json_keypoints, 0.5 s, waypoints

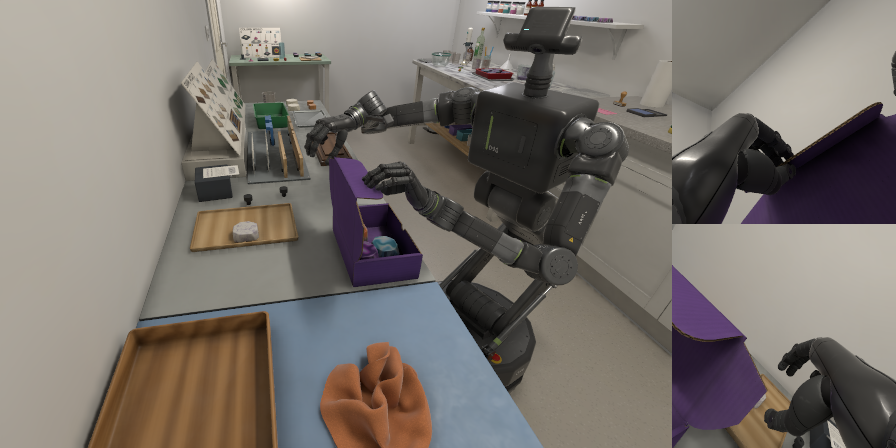R 623 -204 209, 57 7 -82, 81 10 57, 53, tips 15 13 125, 23 81 126, 7 81 125, -10 40 66, -22 39 60. L 627 26 228, 94 -33 -4, -4 2 -100, 0, tips 16 -40 124, 22 -52 125, 3 -53 124, -12 -52 121, -26 -52 109. Base. Camera 1078 614 590, -44 -71 -54, -85 52 1
{"right": {"points": [554.7, -212.3, 307.3, 593.1, -207.3, 188.0, 652.6, -200.2, 229.7], "thumb": [14.9, 13.0, 124.6], "index": [23.5, 81.0, 125.6], "middle": [6.6, 81.1, 125.5], "ring": [-9.8, 40.3, 66.2], "little": [-21.6, 39.3, 59.9]}, "left": {"points": [513.6, 66.0, 232.5, 626.4, 26.5, 217.6, 627.1, 26.1, 237.6], "thumb": [15.6, -39.9, 123.9], "index": [22.4, -52.0, 124.6], "middle": [3.5, -52.6, 123.8], "ring": [-11.7, -51.6, 121.5], "little": [-26.4, -52.5, 108.7]}, "base": [0.0, 0.0, 0.000]}

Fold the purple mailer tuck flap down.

{"right": {"points": [559.1, -209.6, 306.8, 597.4, -204.8, 187.5, 657.0, -197.6, 229.3], "thumb": [14.8, 13.8, 124.6], "index": [23.5, 81.3, 125.6], "middle": [6.6, 81.5, 125.5], "little": [-21.1, 39.3, 59.2]}, "left": {"points": [513.8, 65.7, 226.5, 626.4, 25.5, 211.9, 627.1, 25.3, 231.9], "thumb": [17.6, -54.9, 117.9], "index": [20.6, -43.6, 121.6], "middle": [4.0, -50.3, 123.4], "ring": [-11.8, -48.4, 120.0], "little": [-27.5, -52.5, 108.7]}, "base": [0.1, 0.1, 0.000]}
